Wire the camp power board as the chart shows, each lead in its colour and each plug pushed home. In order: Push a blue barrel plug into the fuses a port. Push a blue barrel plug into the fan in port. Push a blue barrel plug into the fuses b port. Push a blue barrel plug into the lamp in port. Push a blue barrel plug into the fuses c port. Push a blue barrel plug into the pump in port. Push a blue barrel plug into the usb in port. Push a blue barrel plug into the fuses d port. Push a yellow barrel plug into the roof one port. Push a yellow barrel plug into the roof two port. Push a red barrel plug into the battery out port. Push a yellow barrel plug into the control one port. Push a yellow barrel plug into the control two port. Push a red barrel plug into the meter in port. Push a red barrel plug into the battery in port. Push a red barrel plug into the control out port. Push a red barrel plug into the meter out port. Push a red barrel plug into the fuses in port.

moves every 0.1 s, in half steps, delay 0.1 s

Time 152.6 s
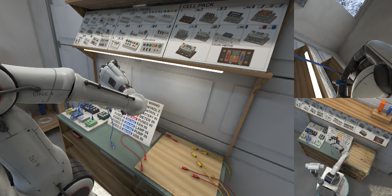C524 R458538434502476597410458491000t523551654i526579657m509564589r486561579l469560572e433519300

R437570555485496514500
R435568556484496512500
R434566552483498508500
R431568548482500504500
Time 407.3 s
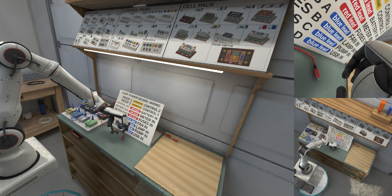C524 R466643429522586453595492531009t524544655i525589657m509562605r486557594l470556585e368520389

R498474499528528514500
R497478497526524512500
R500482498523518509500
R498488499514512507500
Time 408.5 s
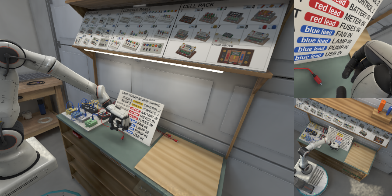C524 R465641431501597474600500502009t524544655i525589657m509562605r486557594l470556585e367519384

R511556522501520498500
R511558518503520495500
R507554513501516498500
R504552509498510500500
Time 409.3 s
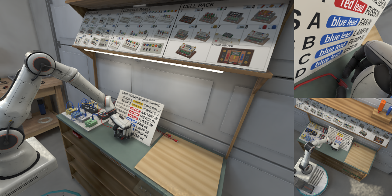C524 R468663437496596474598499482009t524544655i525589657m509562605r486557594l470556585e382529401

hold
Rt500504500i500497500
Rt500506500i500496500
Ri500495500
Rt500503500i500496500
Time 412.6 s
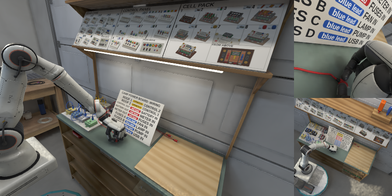C524 R459663430503597477599501513000t524552654i527580655m509564589r485561580l469559572e373522390

Rt502509496i501492497
Rt500504498i500497499
Rt500499500i500501500
Rt500499500
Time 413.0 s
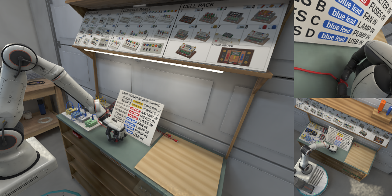C524 R459663430503597477599501513000t525552654i526580655m509564589r485561580l469559572e373522390

Rt500498500i500502500
Rt500498500i500502500
Rr501500500l499500500
hold
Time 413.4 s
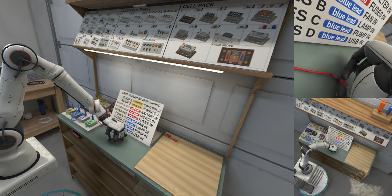C524 R459663430502597476599501513003t524549654i526583655m509564589r485561580l469559572e373522390

R500498500498500500500t500499500i499501500m500499505r501499502l500499502
R499500502483500498500i499501501m500499508r500499506l501497507
R499502502464502496500i499501501m499499508r499498505l501498505
R497504505453502495500i500501501m499500508r499497509l502498507
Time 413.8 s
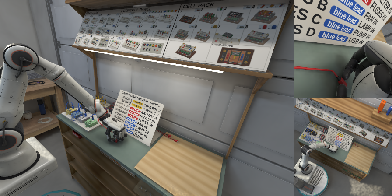C524 R459663429503596472599501513004t524548654i526584656m509563594r487560582l468558575e374523392

R497504503452502495500m500500503r500498506l502499505
R497504503453502495500i499502501m500500503r500498504
R498504500452502495500m500500502r500500502
R498504500452502495500
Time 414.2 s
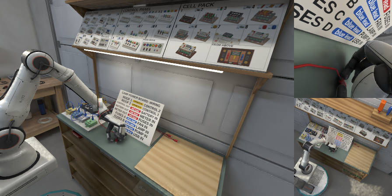C524 R459662429506581441599500511004t524548654i526584656m509563600r486557591l470556582e379530406

R498504500453502495500i499501501m500499502
R498504500468500497500t500500501
Ri500500501
hold
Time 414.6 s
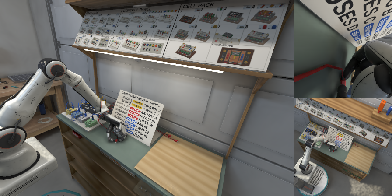C524 R458662428508559420600500509004t524548654i525586657m509562603r486557592l470556583e383540419

hold
Rt501504500i501495500m500500503r500500502l500500502
hold
Rt501504500i501494500
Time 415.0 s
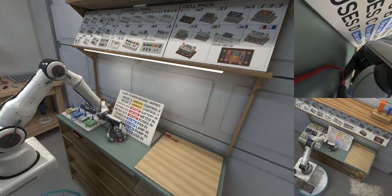C524 R458661428508558419600500510003t524549655i525586657m509561603r486557592l470556583e383540419

Rt500501499i500497498m500501500
Rt501506497i501493496m500500496r500500497l500500497
Rt501511494i502489493m500499495r500500496l501500496
R499502496t502512494i502488494m500500495r500500496l501501496
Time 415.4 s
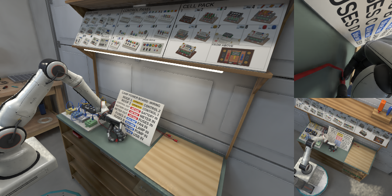C524 R458662428508558419600500510001t524550655i525583657m509562604r486557593l470556584e383540419

Rt502511495m500500495r500500496l501501496
Rm500500495r500500496
Rm500500496r500501496l501501497
Rm500500496r500501496l500501497
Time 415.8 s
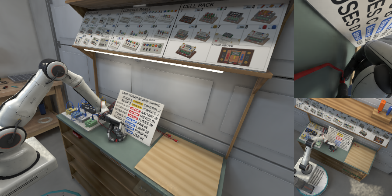C524 R458662428508558419600500510000t524552654i526581655m509561597r486557587l470557579e384540419

R499490496501500498500t502513494i502488495m500500496r500501496l500501497
R499466496505500497500m500500496r500501496l500501497
R497436497513500493500t502511495i502491496m500501497r499501497l500501497
R492412500519500487500t502506497i501495498m500501497r499501497l500501497
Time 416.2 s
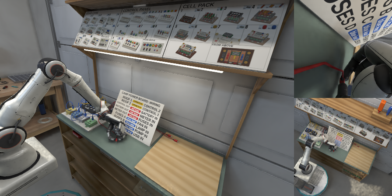C524 R458659428509560420599499510000t524552654i526580656m509561592r486558582l470558575e382538417

R483404504527500485500t502507497m500502498r499502498
R470408511535498483500t501507497
R457418519537494483500t501509496i501493497r500502499
R444428530537490485500t501510495i501492496
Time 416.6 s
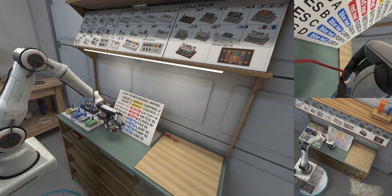C524 R455640430517574435598485509000t525552654i526581656m509564589r486560579l469559572e370524401

R429442540538488487500t502512494i502490495r500501500
R419456547539484491500t502513493i502489494
R413468550540482494500t502515493i502487494
R410472553541482498500
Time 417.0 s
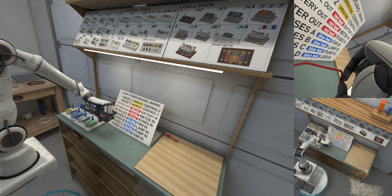C524 R441628440531587461595471513000t525552654i526581656m509564589r486561579l469559572e355517381

R411474557542480502500
R414476562542480504500t502515492
R424478570541484507500
R436482585540488511500
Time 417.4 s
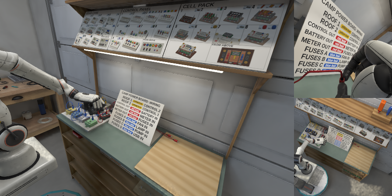C524 R421622454536593495592465517000t525553654i526580656m509564589r486561579l469559572e348516363

R454486598536492514500
R473490608534496514500
R491496613535500516500
R506498616533504517500
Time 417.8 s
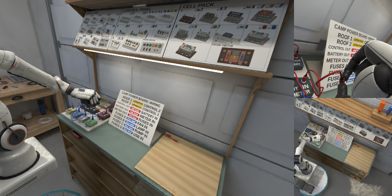C524 R410618476529593523594468513000t524553654i526581656m509564589r486561579l469559572e348516365

R514500616533508517500
R516502616533508517500
R517504613533506517500
R519506613533506517500
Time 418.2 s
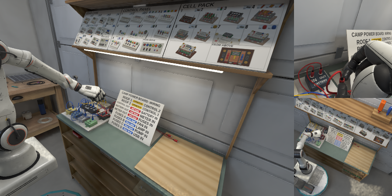C524 R411618502519589543598478502000t524553654i526581656m509564589r486561579l469559572e352517383

R518520609531508517500
R516542601525508517500
R514566583518506516500i503485492
R511584553507504513500
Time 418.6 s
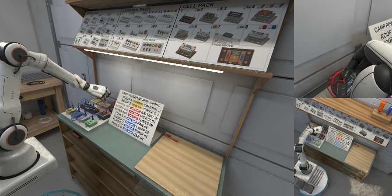C524 R413623527510580559600492494000t524553654i526581656m509564589r486561579l469559572e356522402

R507588527500502508500
R505574511495502503500
R502550501
R501524498498500500500
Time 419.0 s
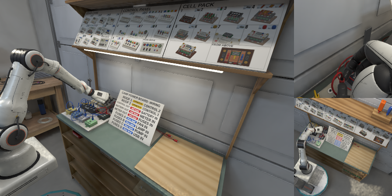C524 R414640536506581559600499491000t524553654i526580656m509564589r486561579l469559572e359530415

Rt502514493i503486493
Rt501513494i502488494
Rt501508496i501492496m500501499r499501499l500501500
R500502510t501507497i501493497
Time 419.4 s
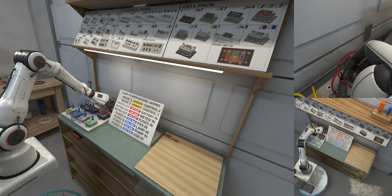C524 R414643536505581558600499492000t524553654i526580656m509564589r486561579l469559572e360531417

R503504536502500500500
R506512548m500500501
R505520536498500499500t501509496i501492496l501499500
R502522516t501510495i501490495
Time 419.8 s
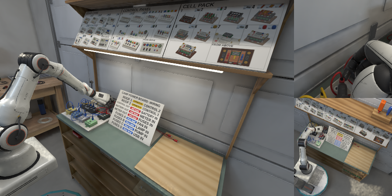C524 R415645543505581558600499492000t524552655i526580656m509565588r485562579l468560572e361535422

R501518504i502491496
R500514500t501508497i501492497
R502514500t502509496i502491496
R502516500t502511495i502490495
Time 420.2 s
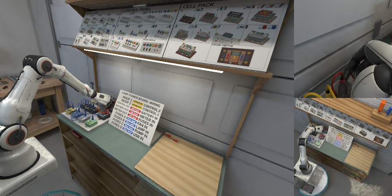C524 R415649545506582558600499492000t524552654i526580656m509565589r485562579l469559572e361538426

Rt501513494i502488494
Rt502514494i502487494
Rt502516493i503486492
Ri503485492
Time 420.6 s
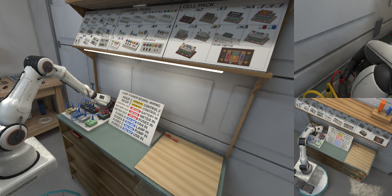C524 R415650545506581558600499492000t524552654i526580656m509565589r485562579l469559572e361539427

hold
Rl500500501
R501502496t502514494i502488493m500499502r500499502l501499502
R501500496t501505497i501496497m500498508r501498506l502496504
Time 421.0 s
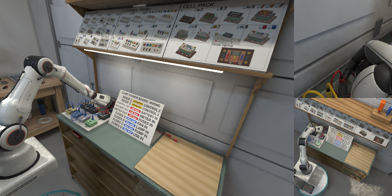C524 R415650545506581558600499492000t524552654i526580656m509565589r485562579l468559572e361539427

Rt500497500i499503500m500499510r500498508l502497510
Rt500495501i499505501m500499507r500497511l501498510
R502480500t500495501i499506501l500500509
R504450501t500496502m499500503r500498505
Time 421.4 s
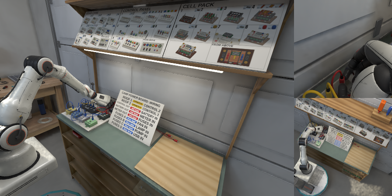C524 R415651545506582558600499492001t524550654i526583656m509563598r486558588l470555581e361539427

R502450501i500503500m499500503r500500502l501500503
Rt500499500i500499500m500500503l501500500
R500498500t500501499m500500503
Rm500500503l500500499
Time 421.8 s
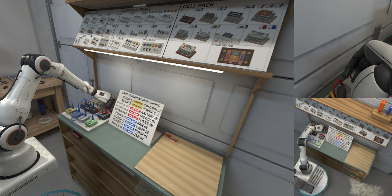C524 R415643546506582558600499491007t524546655i525587657m509562602r486557594l470555586e361536424

Rm500500503l500500499
hold
hold
R501496496
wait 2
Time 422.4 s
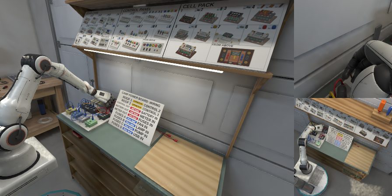C524 R415643546506582558600499492005t524547654i525586657m509562605r486557593l470556585e361536424

hold
Rt500503500i500496500
Rt500504500i500495500
Rt500504500i500495500
Rt500503500i501494500
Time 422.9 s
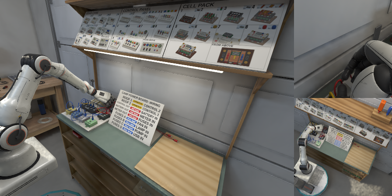C524 R415643546506582558600499492001t524550654i525582657m509562605r486557593l470556585e361536424

Rt500503500i501494500
Rt500503500i501494500
Rt500504500i500494499
Rt500500499i500498499
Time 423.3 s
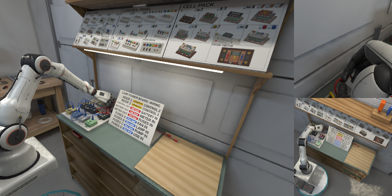C524 R415643546506582558600499492000t524553655i526576658m509562605r486557593l470556585e361536424

Rt501506497i501494496m500500498r500500498l501500498
Rt501511495i502489494m500499495r500500496l501500496
Rt502514494i503487493r500500496
Rm500500495r500500496l501501496
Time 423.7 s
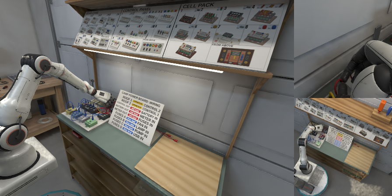C524 R415643546506582558600499492000t524553655i526576657m509561602r486557590l470556582e361536424

R501498498i502486492m500500495r500500496l501501496
Rr500501496
Rm500500496r500501496l500501497
R501504498t502514493m500500496r500501496l500501497
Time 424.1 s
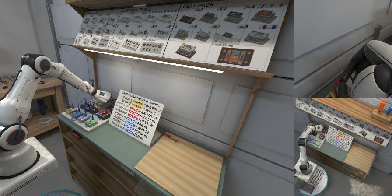C524 R415643546506582558600499492000t524554655i526575658m509561596r486557586l470557578e361536424

R501518496
R501530496m500501496r500501497l500501497
R499538496
R499542494m500502498r499502498l500501498
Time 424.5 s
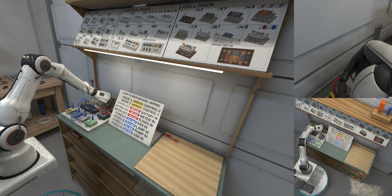C524 R416644546506581559600499492000t526553654i526575657m509562591r486558581l469558574e361536424

hold
R499536494
R500518498m500501499r500502499
R500506500
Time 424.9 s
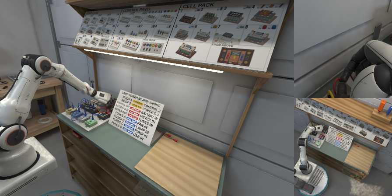C524 R416645546506581558600499492000t526553654i527575656m509564590r486560580l469559573e361537425

R500506500
R500506500
hold
hold
R500502500t500513494i502487493
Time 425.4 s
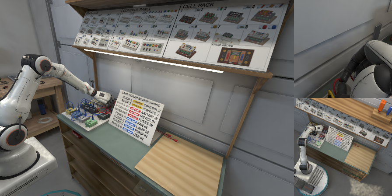C524 R416645546506581558600499491000t526553655i526575657m509564589r486561580l469559573e361537424

R500498498t499507496i501495495m500500503r500499502l501499502
Rt499497499i499507498m499499507r500497509l501498504
R501498498t499492500i499513499m499498514r500498507l501497510
R501496496t499490501i498514501r500498510l501498509
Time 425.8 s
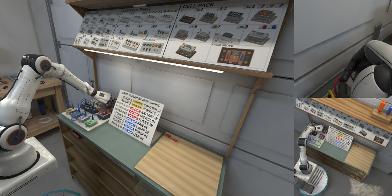C524 R415645546506582558600499492000t525553653i526578655m509563594r486558585l470557576e361536424

R500492490t500492501i499508501r500499507
R496482476t500495501m500500503r500498504
R497466464i500499500m500500502r500500502l500500501
R496436460503496495500t500501500i500499500m500500502
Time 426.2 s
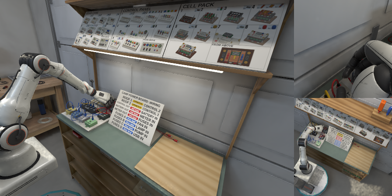C524 R415642542506581558600499491011t524543655i525589656m509562604r486557593l470556584e361535422

R496412460503490487500
R497406464499484478500
R503414468494480468500
R508426463493478465500
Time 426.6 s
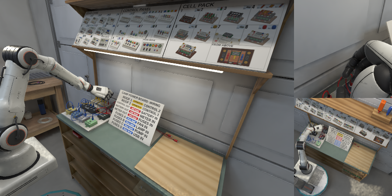C524 R415624534511580559599486500010t525544655i525589656m509562605r486557594l470556584e358526409

R511436454491478463500
R518446446491480463500
R521452441489482464500
R522458439487482464500
